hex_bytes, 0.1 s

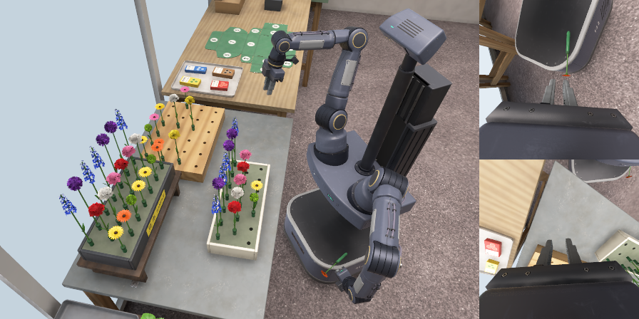R 130 962 1247, -17 98 -8, 37 -1 -93, 26. L 452 1511 654, -6 75 66, 52 59 -62, 14. Base. Camera 1914, 1 75 66, 100 -1 0

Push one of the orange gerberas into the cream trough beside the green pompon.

800800800800800800C337F488F90D8807B27F4DE7800800800
